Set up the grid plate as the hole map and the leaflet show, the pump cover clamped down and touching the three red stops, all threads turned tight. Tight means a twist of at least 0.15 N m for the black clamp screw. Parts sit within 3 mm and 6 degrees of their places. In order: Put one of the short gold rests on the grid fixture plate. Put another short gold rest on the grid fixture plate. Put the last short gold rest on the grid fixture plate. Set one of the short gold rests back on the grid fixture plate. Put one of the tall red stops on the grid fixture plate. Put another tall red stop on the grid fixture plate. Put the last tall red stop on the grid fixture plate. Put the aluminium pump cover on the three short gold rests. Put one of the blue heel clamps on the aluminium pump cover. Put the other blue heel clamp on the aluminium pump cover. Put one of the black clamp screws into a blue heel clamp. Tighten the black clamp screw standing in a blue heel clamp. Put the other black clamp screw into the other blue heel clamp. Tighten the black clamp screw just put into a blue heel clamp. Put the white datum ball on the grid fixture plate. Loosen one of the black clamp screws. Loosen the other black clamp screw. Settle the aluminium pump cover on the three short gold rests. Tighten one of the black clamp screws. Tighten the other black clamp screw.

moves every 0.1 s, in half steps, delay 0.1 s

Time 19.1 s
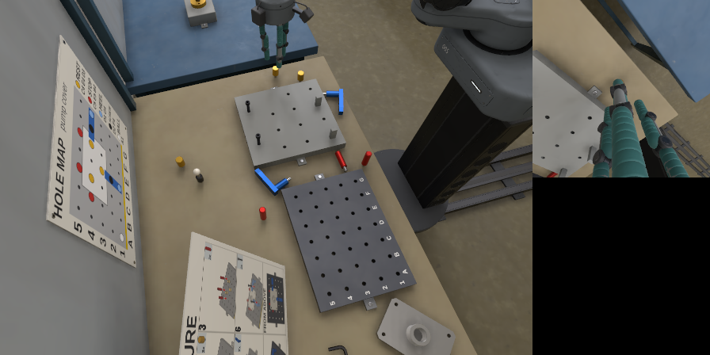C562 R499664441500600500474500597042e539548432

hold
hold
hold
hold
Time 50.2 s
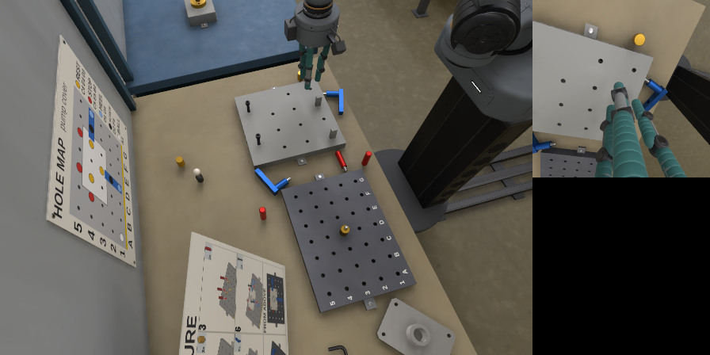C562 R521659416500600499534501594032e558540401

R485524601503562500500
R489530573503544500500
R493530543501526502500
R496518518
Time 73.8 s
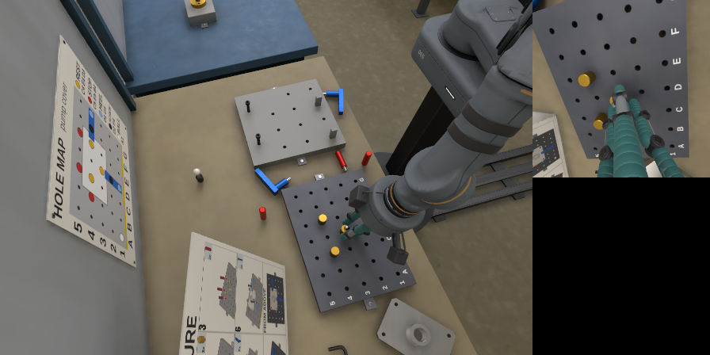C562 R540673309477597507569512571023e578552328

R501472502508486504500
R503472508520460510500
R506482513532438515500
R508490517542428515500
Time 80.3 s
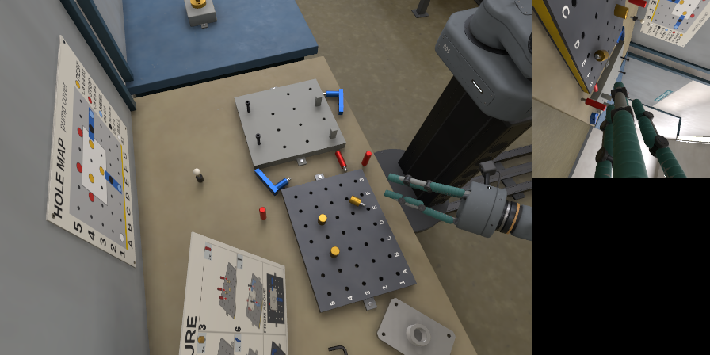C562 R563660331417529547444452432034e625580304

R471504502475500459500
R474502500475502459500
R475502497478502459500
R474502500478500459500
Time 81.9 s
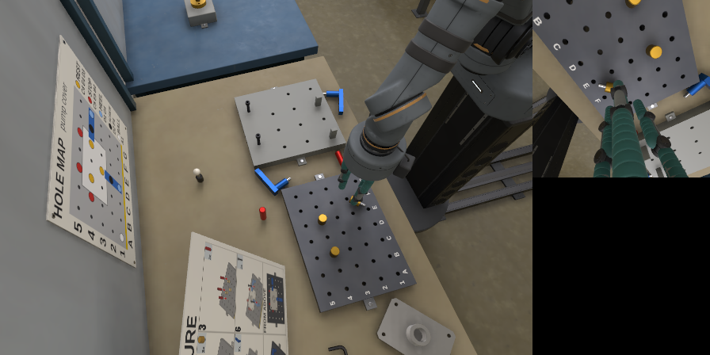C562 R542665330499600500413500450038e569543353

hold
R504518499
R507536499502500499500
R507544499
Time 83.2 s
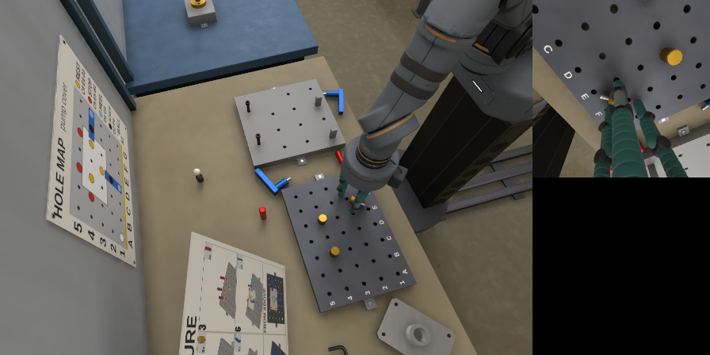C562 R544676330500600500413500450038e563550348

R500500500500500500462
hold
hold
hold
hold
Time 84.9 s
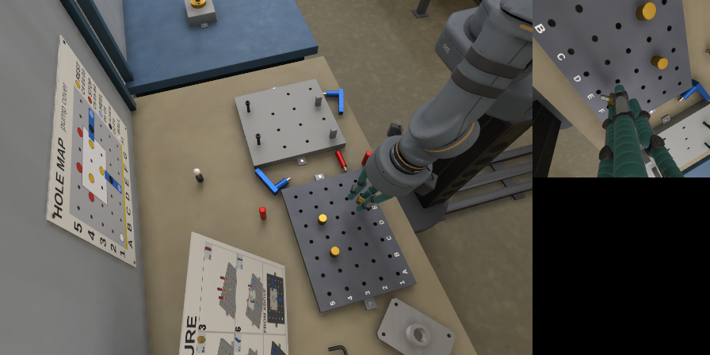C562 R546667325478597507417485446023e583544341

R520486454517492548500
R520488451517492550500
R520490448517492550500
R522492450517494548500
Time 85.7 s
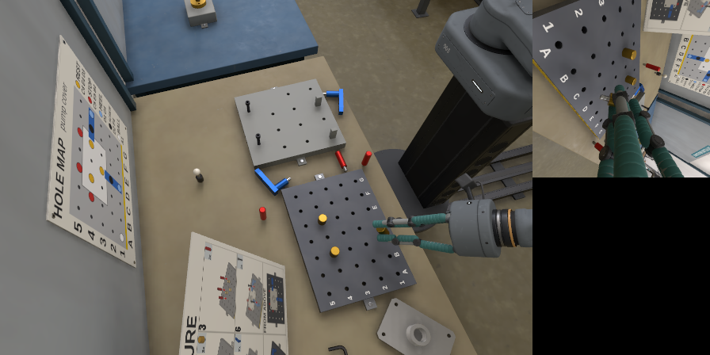C562 R555662305422558522445453431023e619566312

R526502449519494546500
R528504448519494546500
R528510448520496545500
R527518453519496541500
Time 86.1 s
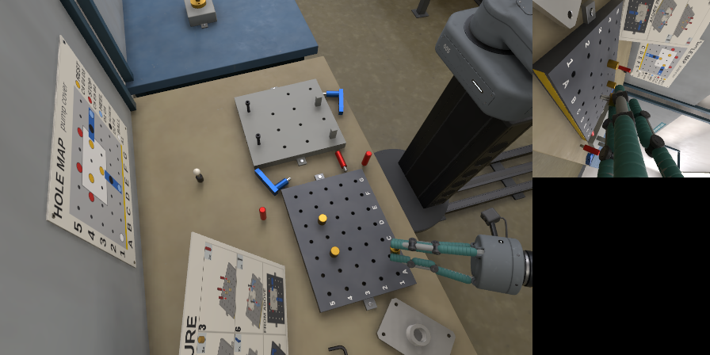C562 R561662293407526526464448422023e631591302

R520528464515496532500
R514528479509498521500
hold
hold
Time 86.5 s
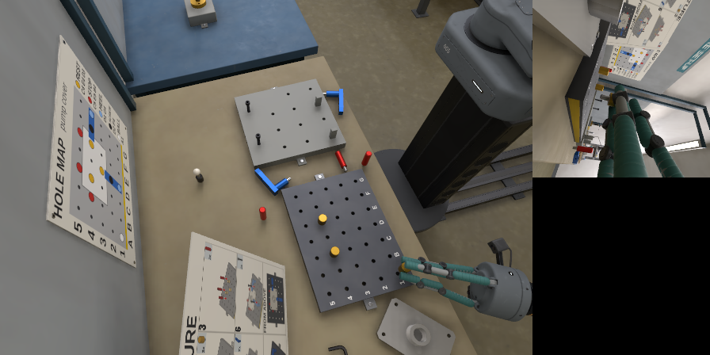C562 R565667286404501527476450417023e635622305

R500502500500498500500
hold
hold
R499506498
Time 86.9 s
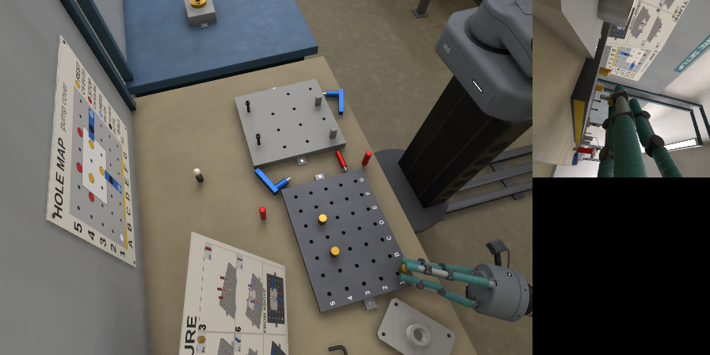C562 R566668286403500526478450416023e635623305

R497512500
R497514500503500500500
R499510498
R500508500500500500500
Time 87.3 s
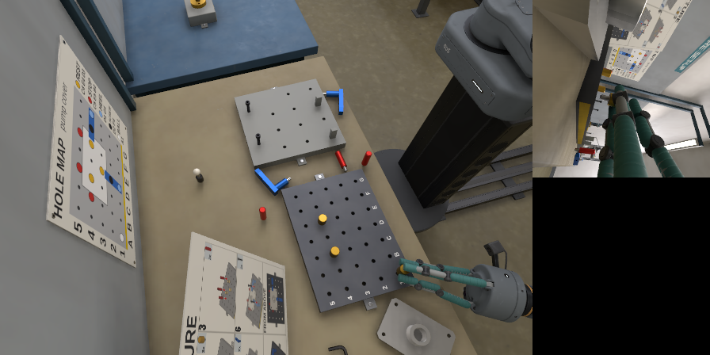C562 R565669285403500526477450416023e635627306

R500508500
R500510500
R499508498
hold
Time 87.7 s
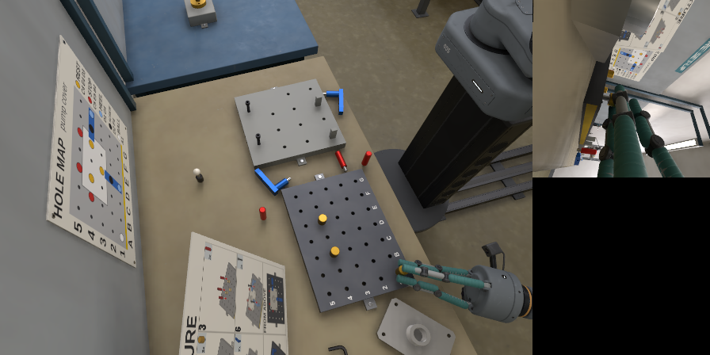C562 R565671285404500526477450416023e634630308

hold
hold
R500504500
R500510500
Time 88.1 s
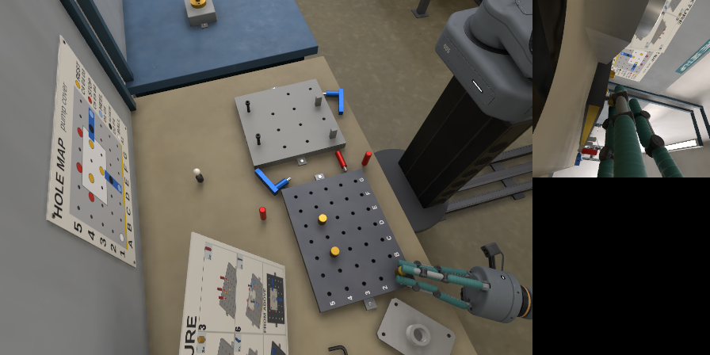C562 R565672285403500526477450416023e634631308

R500512500
R500510500
hold
hold
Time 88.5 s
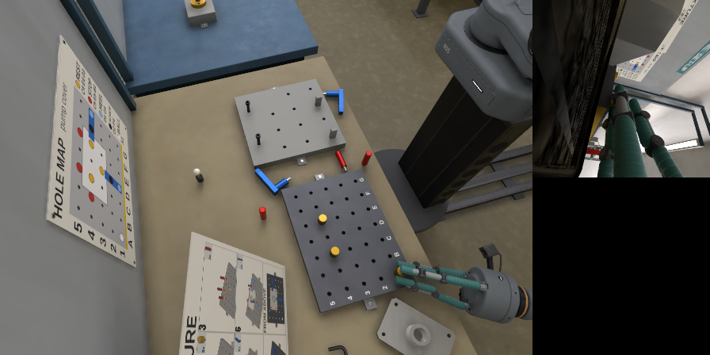C562 R565674285404500526477450416023e634636311

hold
R500500500500500500510
hold
hold
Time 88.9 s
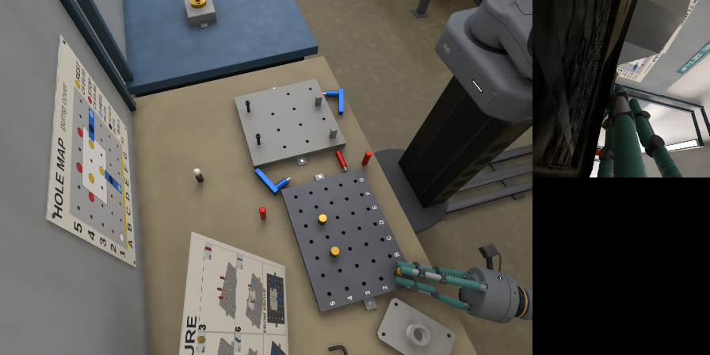C562 R565674285403500526477450416024e634637311

hold
hold
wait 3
R515500496e507532522
R518500496e508540527
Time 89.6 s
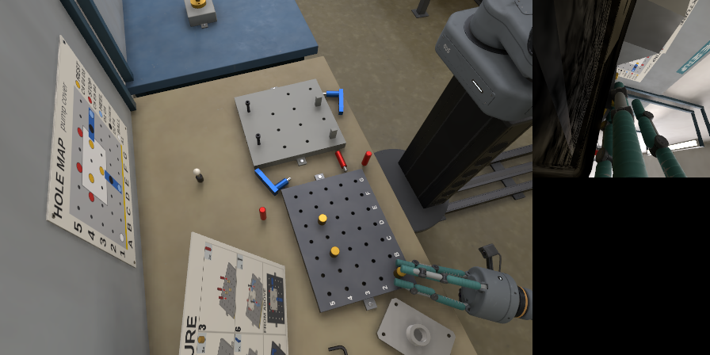C562 R565674285403500526477450416033e634637311

Re504520515
hold
hold
hold
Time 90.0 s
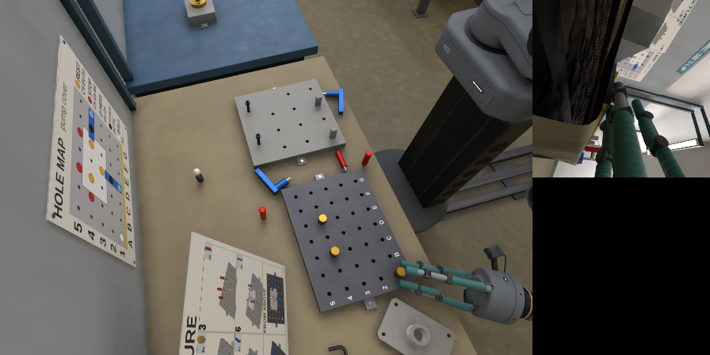C562 R567674285403500526477450416033e635642315

R502490496e495454474
R502476499
R498468501
R498456504
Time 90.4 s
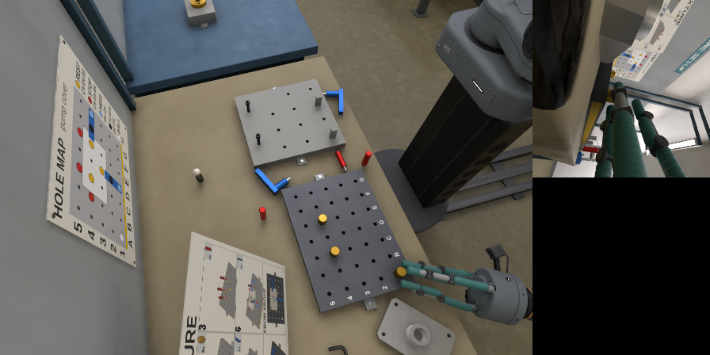C562 R568672284403499526478451416033e634633309

R501430502
R501408502
R500400503
R500410503
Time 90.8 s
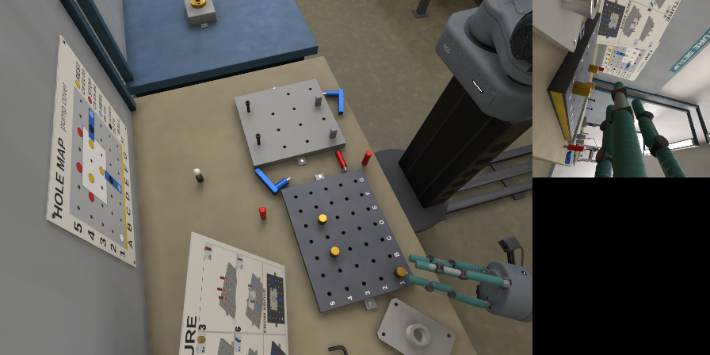C562 R567658285403500525478450416033e633612303

R500432500
R500456500
R500480500
hold
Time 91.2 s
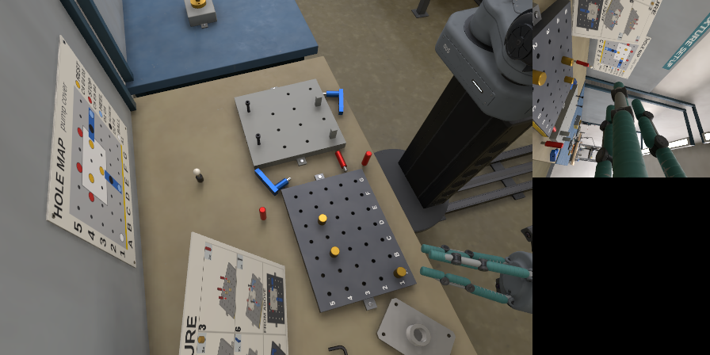C562 R567643285403500526478450416033e632596302

R500500500
hold
hold
R495500507498504497500
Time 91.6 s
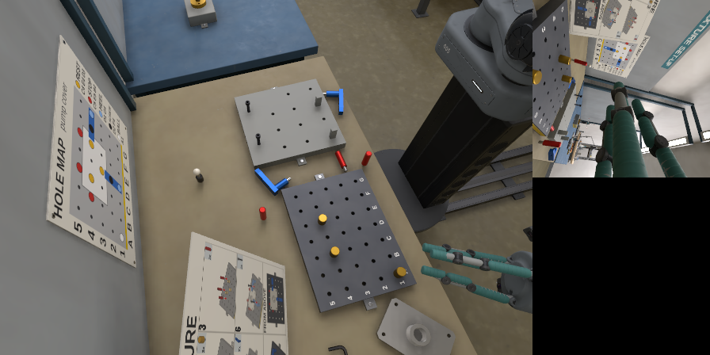C562 R567642285403500526477451416033e632596302

R487502516494510492500
R477506526489516486500
R470508534482522481500
R469512542476528476500
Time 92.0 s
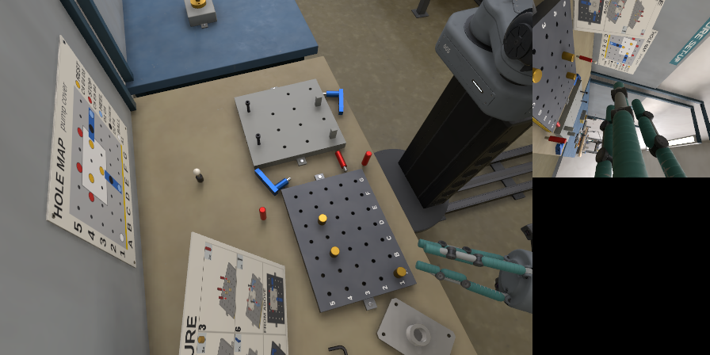C562 R565643288406506532469448420033e629593302

R472516548471534472500e446440509
R477518551464540467500
R486520547457544465500
R494522538452546464500
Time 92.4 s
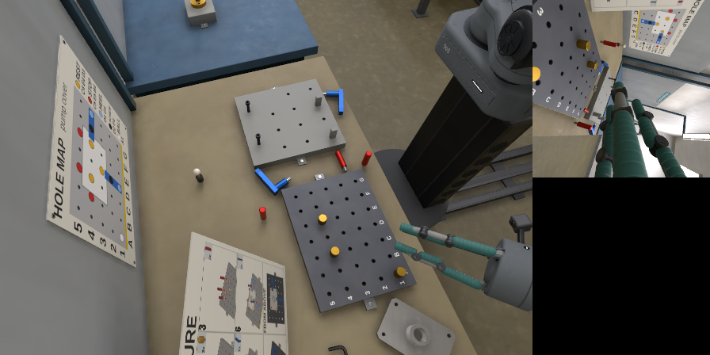C562 R559646298420533550441442443033e617581304

R503518526446550464500
R513512507442552465500
R518502491441554467500
R519490475441554470500
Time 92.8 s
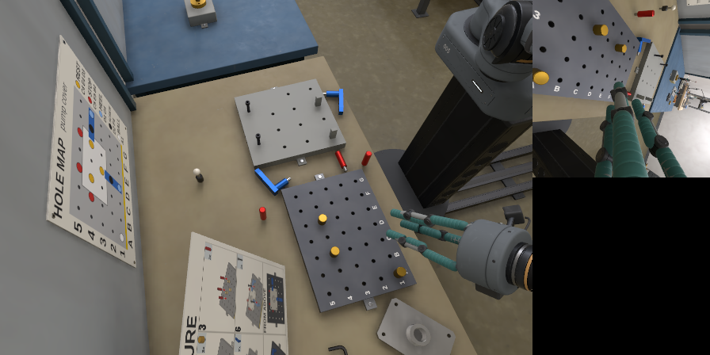C562 R559650304452571552415448492033e601565314

R516478462441552473500
R513466454443548476500
R506458452448544480500
R501456456456538483500
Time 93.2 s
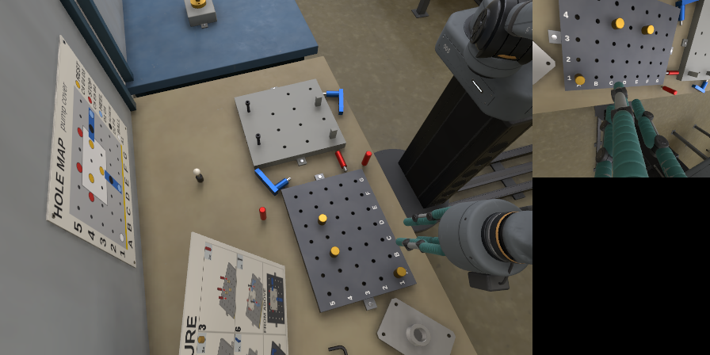C562 R563646296485595528414473543033e590552327

R497460461466532486500
R496466470474524490500e477482539
R495478481482514494500e484488528
R497490492492506496500
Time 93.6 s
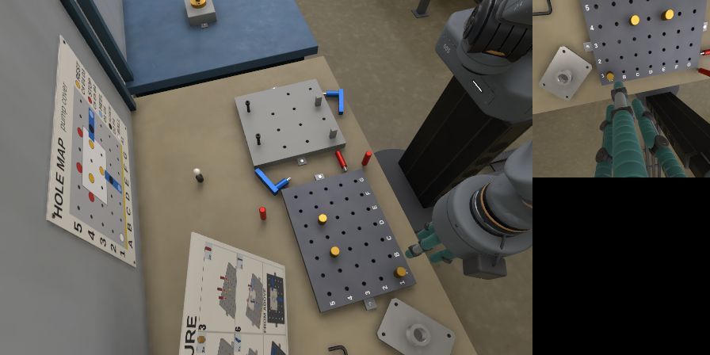C562 R562637288498600504426496567033e584545337

R500498497
hold
hold
hold
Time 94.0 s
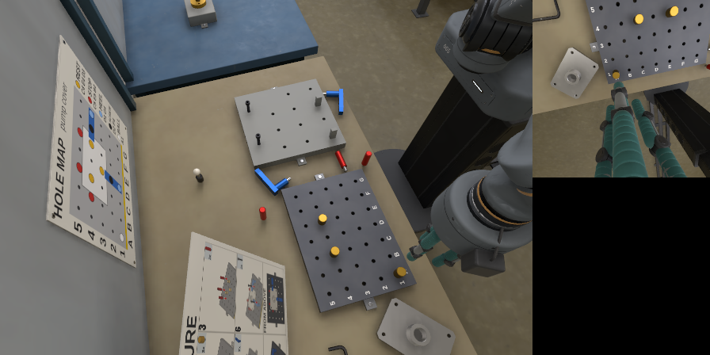C562 R562636287500600500428500569033e584545339

hold
R502520499500500500509
R503542498
R505564496
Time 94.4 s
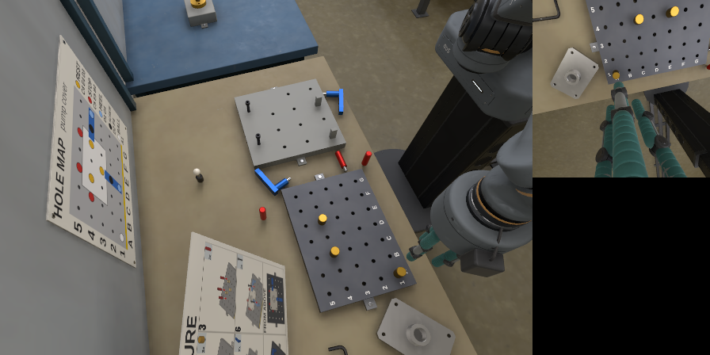C562 R562637287500600500428500569033e584545339

R506580495500502500500
R506586495
R505584496
R502568499497502500500
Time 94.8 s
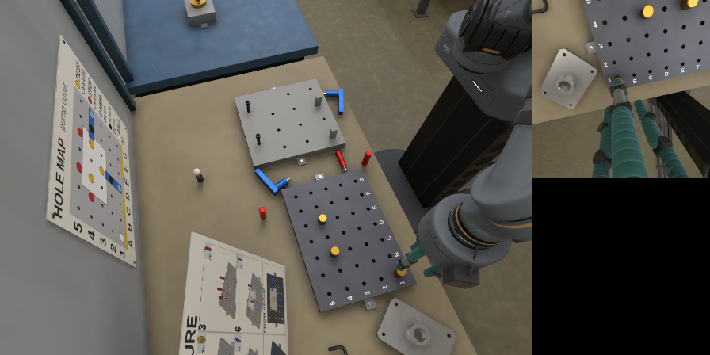C562 R564653286500600501428499570042e582550333

R500546500
R498522501
hold
R501500502
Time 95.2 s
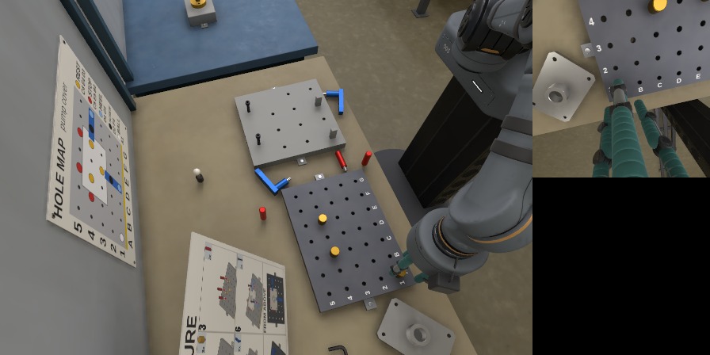C562 R564664286500600500429500571042e580555330

hold
R500502500
R500516500503500500500
R502532499
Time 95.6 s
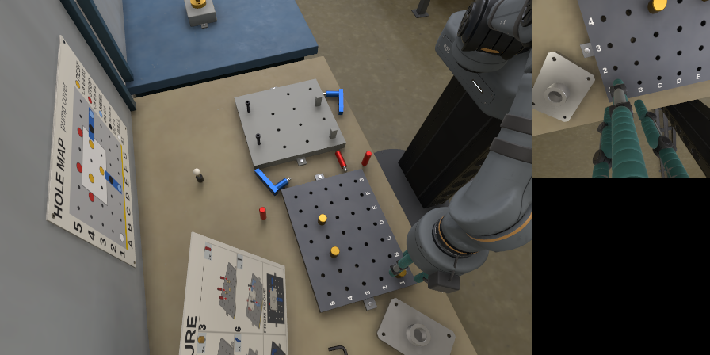C562 R564665286500600500429500571042e580555330

R502538499
R500534500
R500526500
R500520500
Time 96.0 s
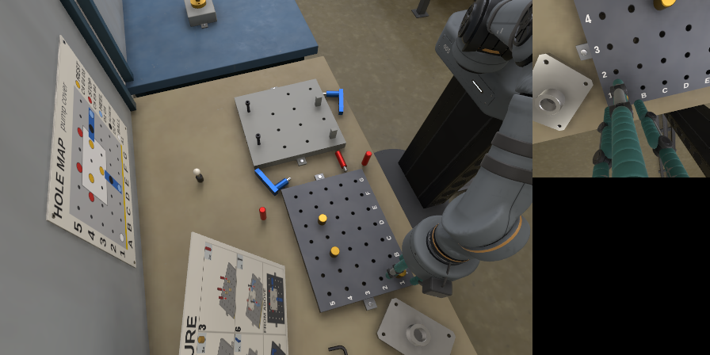C562 R564672286500600501429499570042e580559327

hold
hold
hold
hold
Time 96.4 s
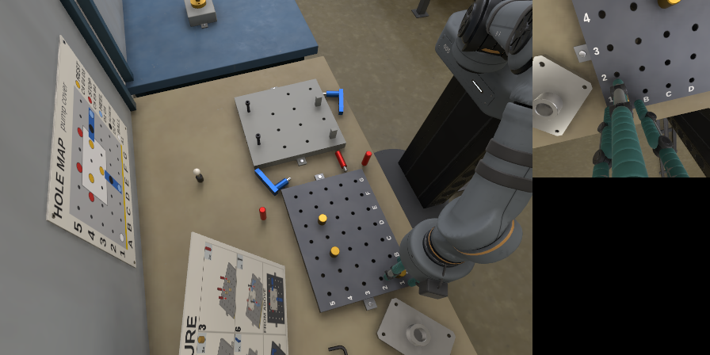C562 R564674286500600501429499571042e579561326

R500500500500500500460
R500502500500500500460
R500500500500500500460
hold
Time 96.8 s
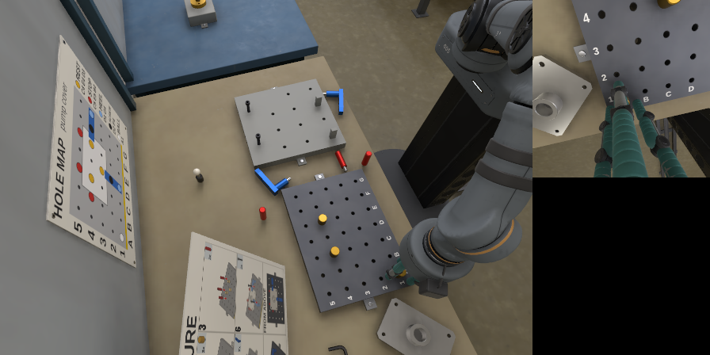C562 R564674286500600501429499571032e579561326

R500500500
hold
hold
hold
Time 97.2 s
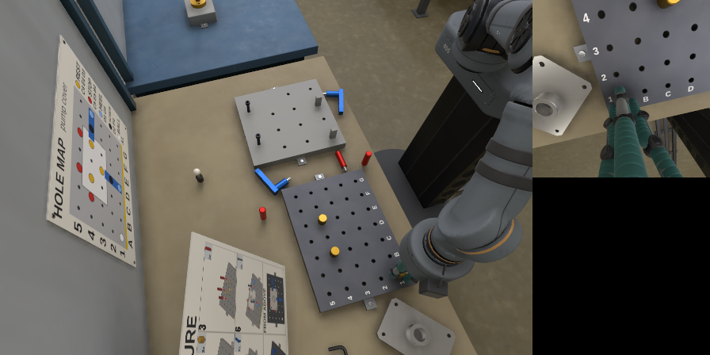C562 R564674286500600501429499571018e579561326

hold
hold
hold
hold
R500484500
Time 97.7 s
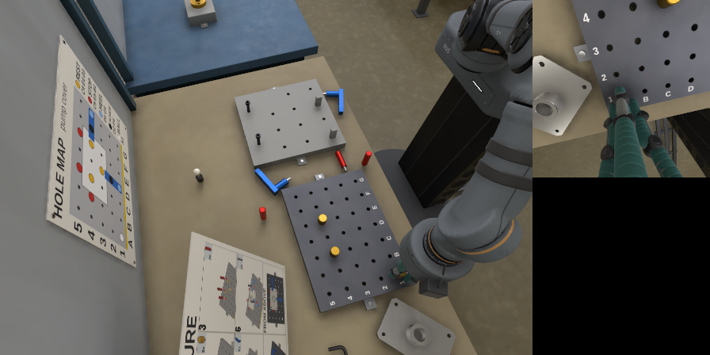C562 R564674286500600501429499571018e579561326

R498466501
R492456509
R479458519
R457468536
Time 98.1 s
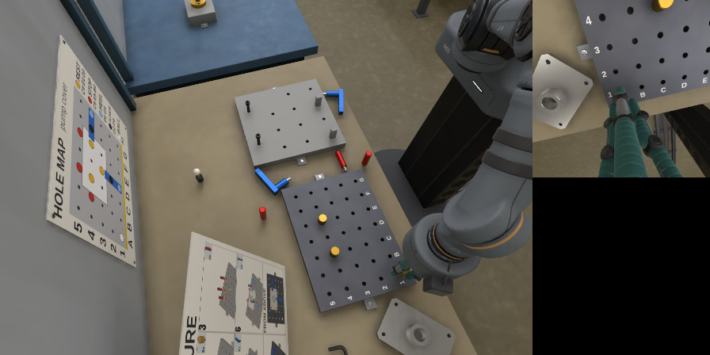C562 R563668287500600501429499570018e580557329

R440478553
R430488563
R427498565
R429508561
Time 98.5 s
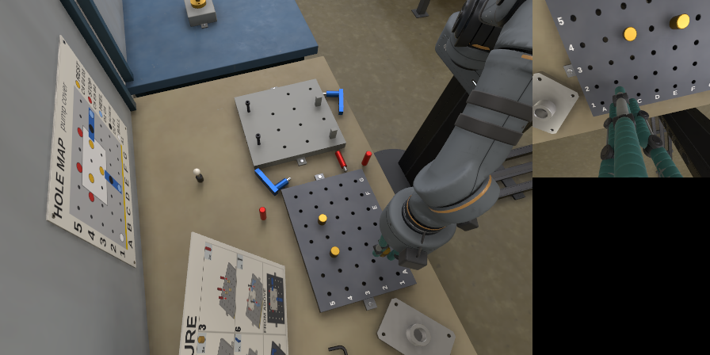C562 R552663297500600501429500570018e573552337

R437516555
R454524542
R471526525
R487516510
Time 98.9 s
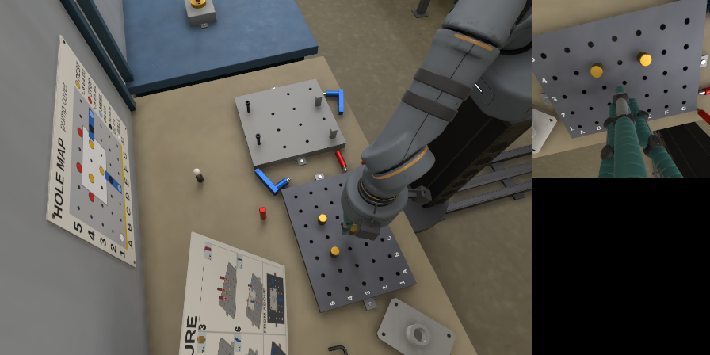C562 R539666309501600501429500571018e564553344

hold
hold
hold
R500500500
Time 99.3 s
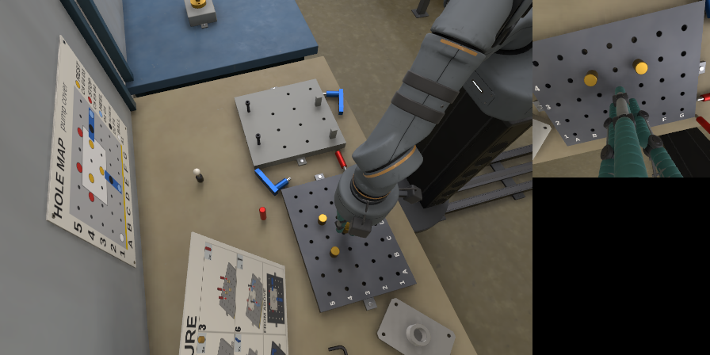C562 R537668310500600501429499571018e562554344

R500502500
R500506500501500502500
R498508501
R500508500
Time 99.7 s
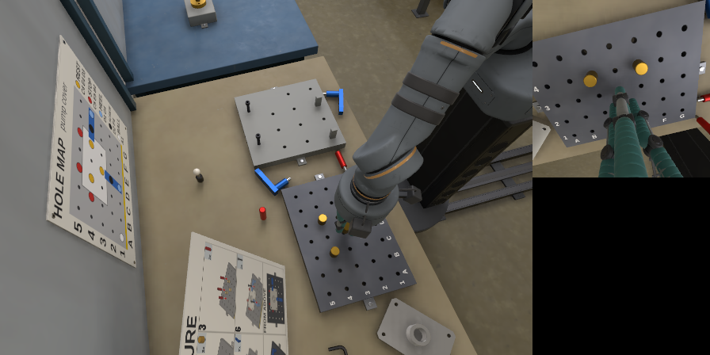C562 R537669310500600501429499570018e562555344

R500508500
R500510500
R500512500
R500514500
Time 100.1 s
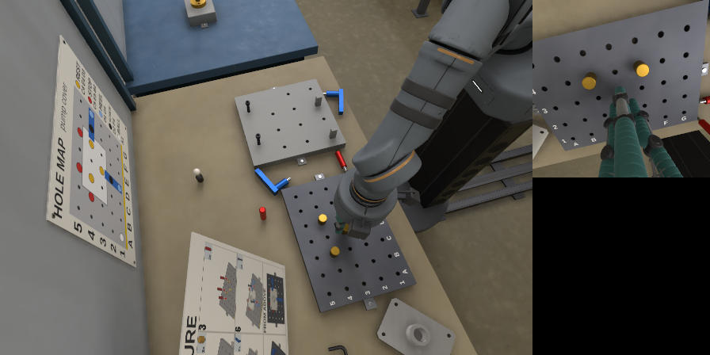C562 R537671310499600501429499570018e562556343

R498514501
R498512501
R500510500
hold
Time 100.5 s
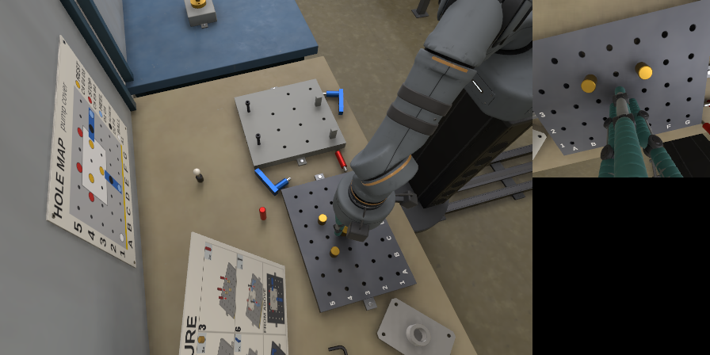C562 R537674310500600501429499571018e561557342

hold
R500500500502500499514
hold
hold
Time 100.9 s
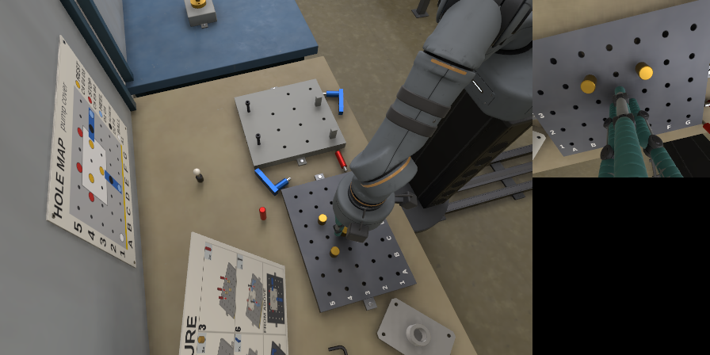C562 R537674310500600502429499571020e561558342

R500500500
hold
hold
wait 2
R500482500500500500506
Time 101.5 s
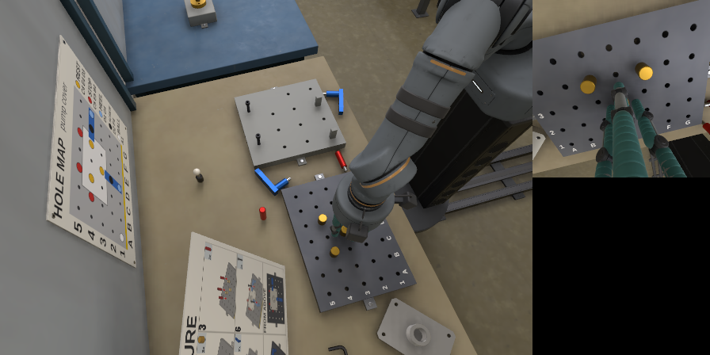C562 R537674310500600502429499571032e561558342

R499462498
R493448501
R482444504
R453448512500500500500
